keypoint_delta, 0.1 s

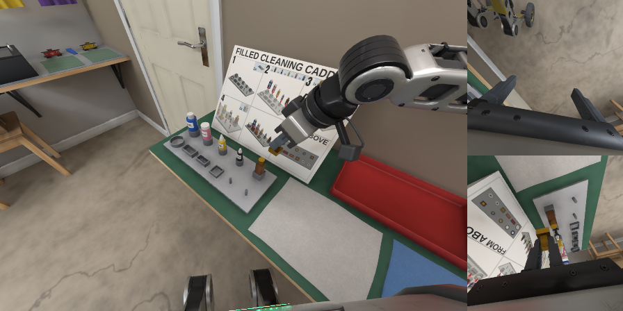R 107 265 281, -31 89 33, -73 0 -68, 14. L -437 208 117, 0 100 0, -100 0 -9, 110. Base. Head -5 48. Camera 415, 0 74 67, 100 0 0

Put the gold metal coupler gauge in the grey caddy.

R450500505491500496500500501 L500501500500499500500499500 B500500500
